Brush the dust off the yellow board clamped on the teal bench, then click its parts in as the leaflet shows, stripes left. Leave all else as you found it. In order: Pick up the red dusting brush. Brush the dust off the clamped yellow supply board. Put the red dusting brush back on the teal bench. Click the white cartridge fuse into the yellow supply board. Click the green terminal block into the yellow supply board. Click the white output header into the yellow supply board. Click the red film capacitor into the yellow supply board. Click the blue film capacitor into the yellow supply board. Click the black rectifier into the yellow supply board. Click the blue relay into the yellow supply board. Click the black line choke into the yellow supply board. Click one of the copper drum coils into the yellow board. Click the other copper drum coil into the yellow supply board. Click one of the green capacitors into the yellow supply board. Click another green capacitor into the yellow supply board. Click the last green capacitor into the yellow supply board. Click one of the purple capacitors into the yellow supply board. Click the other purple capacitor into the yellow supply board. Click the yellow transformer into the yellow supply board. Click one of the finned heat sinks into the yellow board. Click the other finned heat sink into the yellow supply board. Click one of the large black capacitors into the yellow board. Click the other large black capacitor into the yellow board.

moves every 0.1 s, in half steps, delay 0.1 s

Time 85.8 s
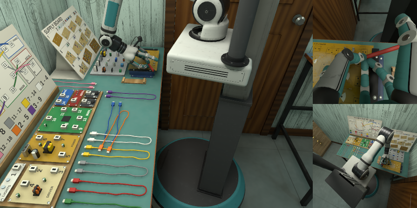C539 R488654531579561509453569444005t500493642i590471644m504512646r494509646l410471644e480524507

R497482511495514531500
R496488512497516537500
R494492513497516537500
R494496513498516539500t500515490i499500500r521474471
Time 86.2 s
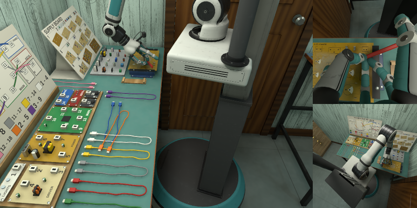C539 R487652533564577500434555448005t500494642i590471645m505512646r495510646l411471645e489512510

R494498513499516538500
R495498510499516538500
R495498510502516538500
R496498512502516538500t500514491r521474470
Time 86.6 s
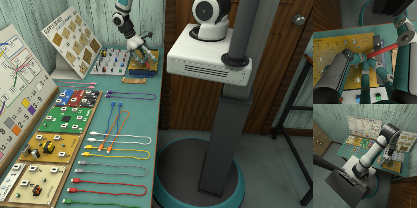C539 R484652536539592493416533457004t500494642i589471645m505512646r495510646l411471645e499503512

R495498510502516538500
R495502510505516539500
R496506509506516536500
R500512507504512526500t500513492r521473469
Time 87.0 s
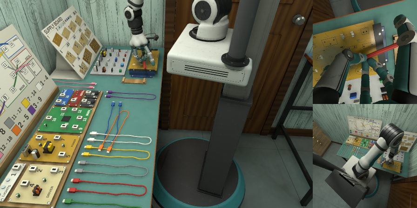C539 R482653538511599493405508469004t500494642i589471645m505512646r495510646l411471645e507498514

R500518504503508517500
R500520500
R502518499
R502510499
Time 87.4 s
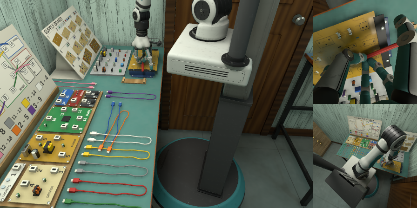C539 R481657539500600495404499474005t500494642i589471645m505512646r495510646l411471645e507500516

Rr521473467
Rt500512493r520473469
hold
Rt500509495m489480485r517478478
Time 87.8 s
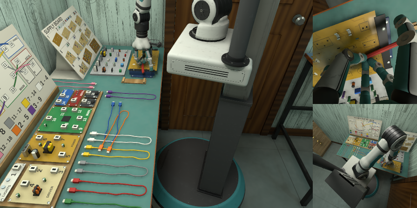C539 R481658539500600495404498474004t500494642i589471645m505512646r495510646l411471645e507500517

Rt500503499m496493496r506492494
Rt500499500m501500500r500501500
Rm501500500r500501500
R500502500t500499499m500500499r500501499
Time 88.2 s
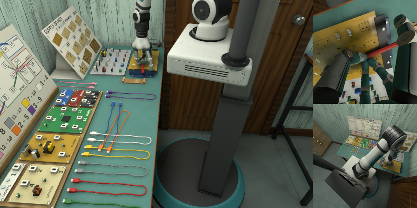C539 R481657539500600495404498474007t500492643i589471645m506513647r494510646l411471645e507500516

Rm500501499
Rt500497500m501502499r498503500
Rt500490502i508497496m504505500r495507501l492497496
Rt500484504i516495491m505505500r494508501l487495492
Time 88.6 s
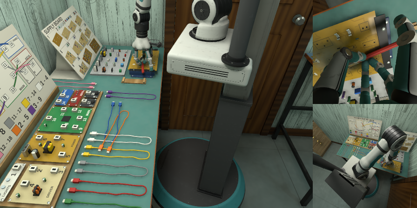C539 R481658539500600495404499474014t500488642i590471644m508516646r492513645l409471645e507500517

Rt500486504i516495491m505504500r495506501l486495491
Rt500494503i514496490l487496491
Ri509497492m502500500l489496492
Ri504499496r499500500l492497493
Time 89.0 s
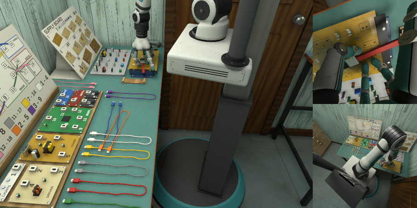C539 R481658539500600495404499474031t500476647i607465634m513519646r487519646l392465633e507500517

Rt500501500i502499498r499500500
Rl497499497
hold
Ri503499497
R503500498503502501500t500502500i506498494m500499500r501499500
R505500490510510501500t500501500m501500500r500499500l498500498
R506500480515518502500t500507497i505498495m496495498r504495498l499500499
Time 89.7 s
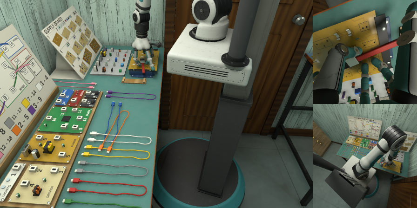C539 R481658539500600496403499475030t500478647i607465635m514519646r487518646l389464631e507500516

R506502480514518501500t500502500i506498495m499499500r501499500l498500498
R505504485510514501500t500503499m499499499r501498499l498499498
R504504488507510500500t500509495i502500498m495494496r505493496l500500499
R505506490507510500500t500499501i503499497m500500501r500500501l497499497
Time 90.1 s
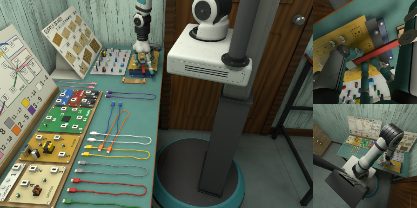C539 R482659535499600506401500487023t500482645i610464632m512516645r489516645l390464632e505499512

R503504493t500501500i502499498m499499500r501499500l498499498
R502500496503502501500t500505498i500500499m498497498r502496498l500500499
Rt500497502i504499496m501502502r498502502l496499496
Ri504499496r498503502l496499496
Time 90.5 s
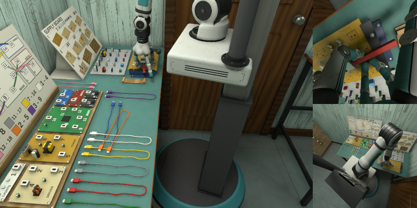C539 R483660534499600509400500490015t500486644i608465634m510514644r491513644l392465634e504499511

Rt500494503m502503503r497504502l493498494
Rt500497501i502499498r499502501l496499496
Rt500500501i504499496m501501501r500499500l497499497
Rt500504500m499498501r503496500
